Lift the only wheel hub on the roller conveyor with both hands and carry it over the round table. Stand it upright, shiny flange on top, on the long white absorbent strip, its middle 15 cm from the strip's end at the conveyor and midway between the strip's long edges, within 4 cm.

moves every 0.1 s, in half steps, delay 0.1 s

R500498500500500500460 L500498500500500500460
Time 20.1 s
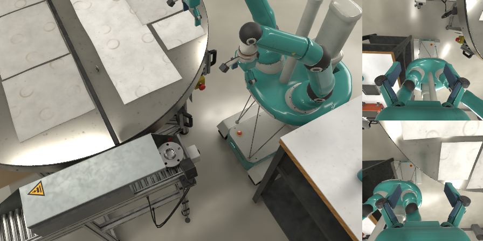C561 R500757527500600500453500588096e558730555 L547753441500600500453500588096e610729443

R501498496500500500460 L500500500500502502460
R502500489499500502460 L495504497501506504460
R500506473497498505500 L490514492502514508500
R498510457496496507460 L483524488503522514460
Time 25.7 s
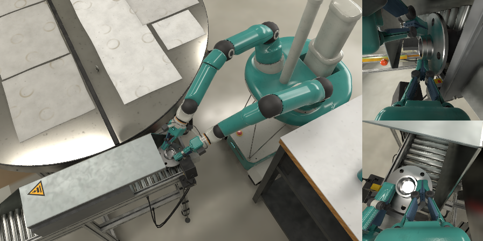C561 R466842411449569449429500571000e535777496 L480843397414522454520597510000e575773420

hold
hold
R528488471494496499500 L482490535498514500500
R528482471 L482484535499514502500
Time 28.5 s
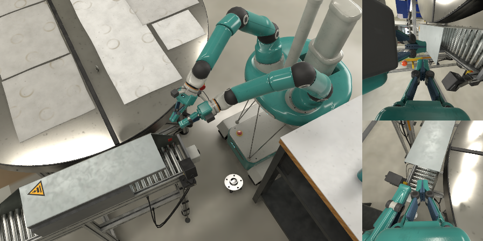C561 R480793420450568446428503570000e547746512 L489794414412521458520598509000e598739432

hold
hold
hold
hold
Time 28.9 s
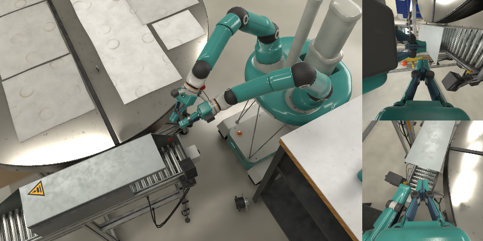C561 R480793420450568446428503570000e547746512 L489794414412521458520598509000e598739432

R512508507504496499500 L516510496509496502500
R524524515510488498500 L535532490521490503500
R545554524516478496500 L565568480540478503500
R564584534521470493500 L590602472557466505500
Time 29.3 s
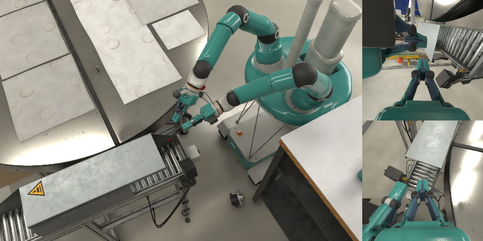C561 R483797422454571446424501565000e547745514 L494799412414525456517596520000e599739431

R578602541522466490500 L606618472566458511500
R585606543520464489500 L613620473569452514500
R587602543518464489500 L614612476566446517500
R586596541514464490500 L609604482562440520500
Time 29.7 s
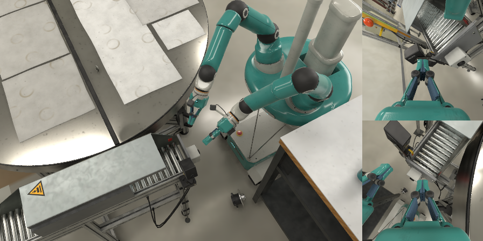C561 R500819431472581448410498544000e547743518 L517824406427542447496575566000e600740427

R581592538510468489500 L603596485560438525500
R575588537506472490500 L595590485556436526500
R570584532504476493500 L587584487552432528500
R561582532503478497500 L580578489547430532500
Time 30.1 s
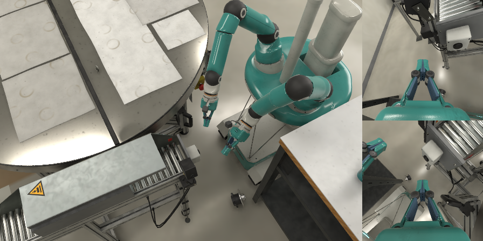C561 R517839439489586449403501523000e545743520 L538845403444556438451537578000e596746423

R553580530502482500500 L570576491541428533500
R544576528502486501500 L560570492535430533500
R526554521502492501500 L542550494523448525500
R514532513502496501500 L522530499513468518500
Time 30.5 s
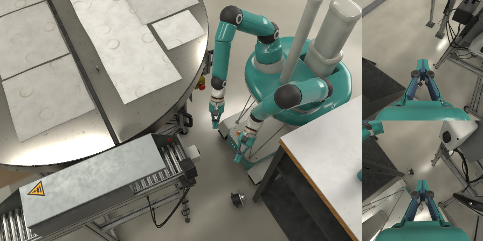C561 R527857445495587450401501511000e541748517 L552861401463563432413501549000e587755420

R510520508500498502500 L515518501507478513500
R506520509501498504500 L512516499507480511500
R504520509503498503500 L512518499507480511500
R507520511 L512518499507480511500
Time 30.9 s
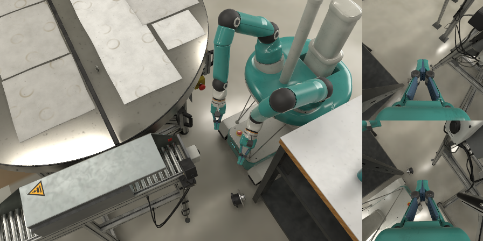C561 R529863447495587450400499509000e539752515 L555866400469564430405489531000e583761419

R509520510503500503500 L512518499507480511540
R506538517506500507500 L518534500509466520540
R506568532511498512500 L527560500512442534540
R501592547516498517500 L530582503513428544540
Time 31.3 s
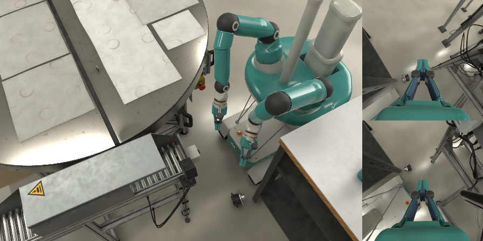C561 R530870450492588453400495508000e538754513 L558873400476565428404476510000e580766418

R497598556522498521530 L527588508510424549540
R496600569530500523500 L527592516504422550540
R493602582537500526500 L524598521499422554540
R495602596545498526500 L524606529495422557540
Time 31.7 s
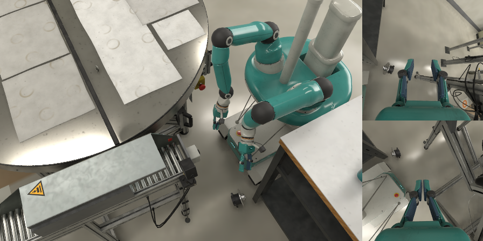C561 R529892463479593470402479505009e533768505 L564893402496564423429444457049e570785420

R500600611554496526500 L525610537491422558540
R506584610555494522500 L526602541488432552500
R510564599549494517500 L524586539488444544500
R510542574538496511500 L518562531490460533500
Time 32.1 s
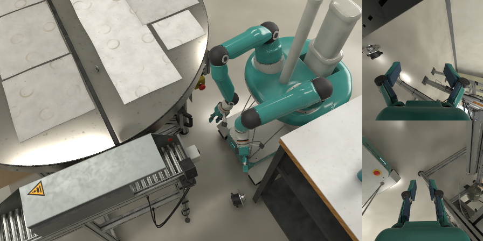C561 R529912485464593504407464490030e530788497 L569916410513560421485422439096e563811429

R510524549527498508500 L513538519493474522500
R506510525515498504500 L509518510497488511500
L503506505501496504500
hold
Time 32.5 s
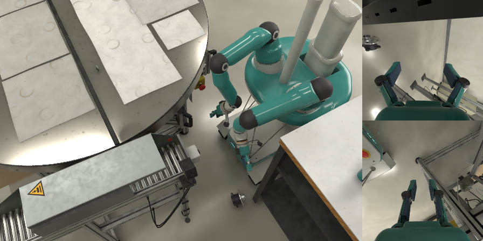C561 R531917495459590518409463481030e530797494 L572924413519558421507419442096e563823434

L500496500
hold
hold
hold
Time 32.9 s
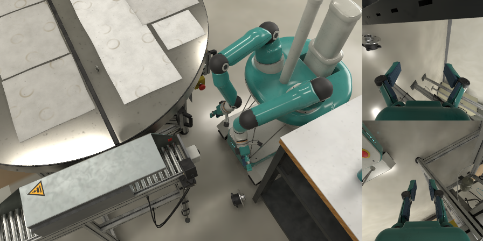C561 R531917495459589518409463481030e530798494 L572924413519559421507419441096e563822434

R498498500
hold
R500498500
hold
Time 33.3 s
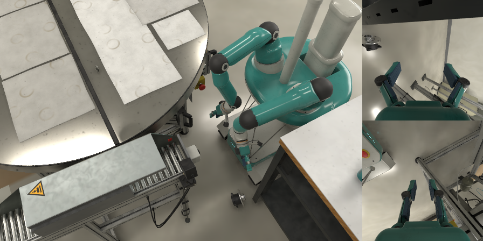C561 R530917495459589518409462481030e530798494 L572924413519559421507419441096e563822434

hold
L500498500
R500502500 L500502500
R500508500e500512500 L500508500e500514500
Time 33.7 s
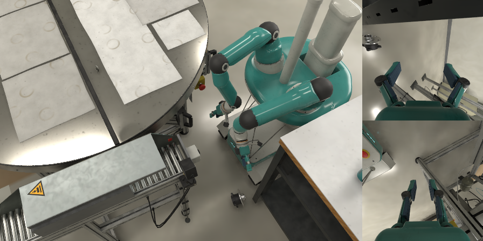C561 R530917495459589518409462481030e530798494 L571924413519559421507419441096e563822434

R500516500e500520500 L502516500e500522500
R502524501e500528500 L502524500e500528500
R502530500e500534500 L500530500e500534500
R500538500e500542500 L500538502e500542502
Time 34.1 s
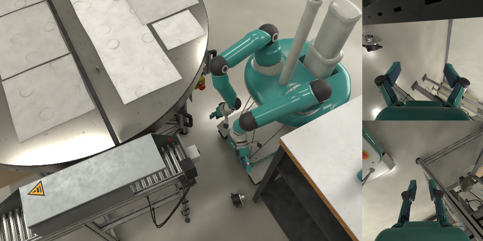C561 R531922495459589518409462481030e530802494 L572929413519559421507419441096e563826433

R500544500e498548500 L500544502e500548502
R500544502e498548500 L500544500e502548501
R500536502e500540500 L500536500e500540500
R500538500e500542500 L500538500e500542500
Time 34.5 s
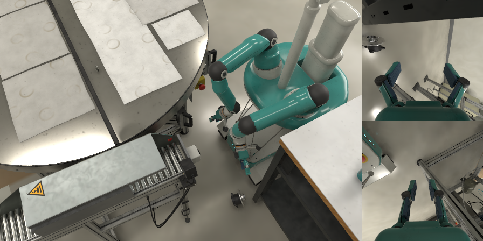C561 R530932495459589518409463481030e530811494 L572939413519559421507419441096e563836434

R502540500e500542500 L500540500e500544500
R502538500e500542500 L500538500e500542500
R500534500e500538500 L500534500e500538500
R500536500e500540500 L500536500e500540500
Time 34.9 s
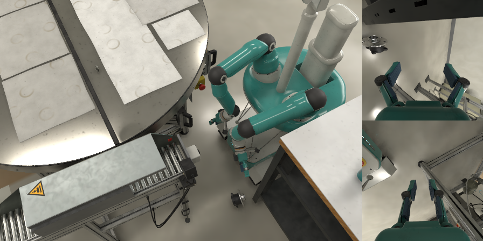C561 R531940495459589518409463481030e530820494 L571947413519559421507419441096e563845434

R500536500e500540500 L502536500e500540500
R500536500e500538500 L502536501e500540500
R500538500e500542500 L500538502e500542500
R500538500e500542500 L500538500e500542500
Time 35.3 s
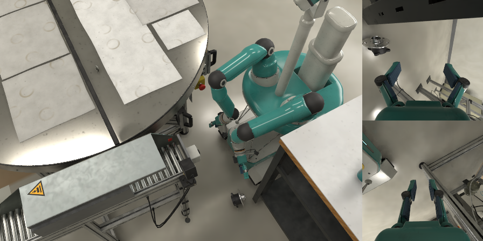C561 R530949495459589518409462481030e530828494 L572956413519559421507419441096e563853434

R500538500e500540500 L500536500e500540500
R502536500e500540500 L500536500e500540500
R502536501e500540500 L500536500e500540500
R500536502e500540500 L500538500e500542500
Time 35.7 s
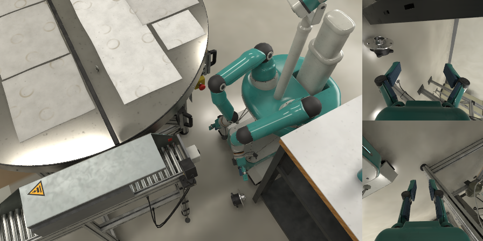C561 R531958495459589518409463481030e530837494 L572964413519559421507419441096e563862434

R500540500e500544500 L500540500e500544500
R500540500e500542500 L500538500e500544500
R500540500e500544500 L502540500e500544500
R500542500e500546500 L502542501e500546500
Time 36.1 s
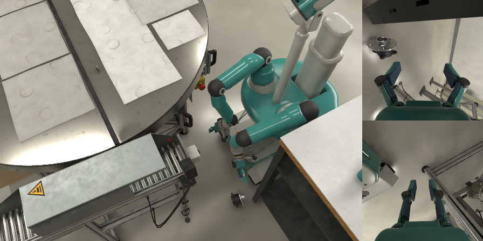C561 R530967495459589518409462481030e530846494 L572973413519559421507419441096e563871434

R500544500e500546500 L500544502e500548502
R502542500e500546500 L500542500e500546502
R500538500e500540500 L500538500e500542500
R500536500e500540500 L500536500e500540500
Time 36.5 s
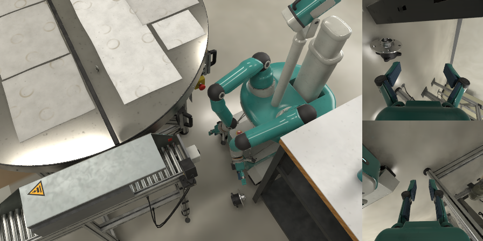C561 R531976495459590518409463481030e530856494 L572983413519559421507419441096e563881434

R500538502e500540500 L500538500e500540500
R500540500e500544500 L500540500e500544500
R500542500e500544500 L500542500e500546500
R500542500e500544500 L500542500e500546500
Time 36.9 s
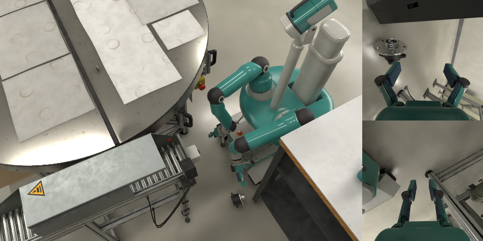C561 R530985495459589518409463481030e530865494 L572992413519559421507419441096e563890434

R502542500e500546500 L500542500e500546500
R500540500e500544500 L500540500e500544500
R500538500e500542500 L500538500e500542500
R500536502e500540500 L500536500e500540500
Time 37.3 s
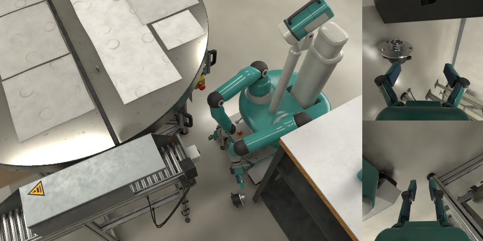C561 R530995495459589518409462481030e530874494 L572999413519559421507419441096e563899434

R500530500e500534500 L500530500e498534500
R500522500e502526500 L500522500e498528500
R502514500e502518500 L500514500e498520500
R500508500 L502508500
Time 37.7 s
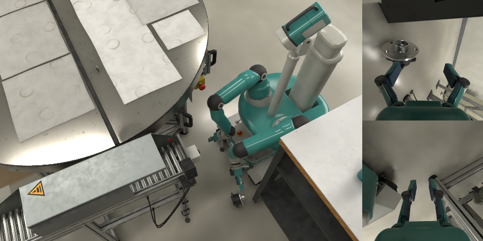C561 R531999495459589518409462481030e530881494 L571999413519559421507419441096e563906434

R500502500
hold
hold
hold
L499498502505506495460
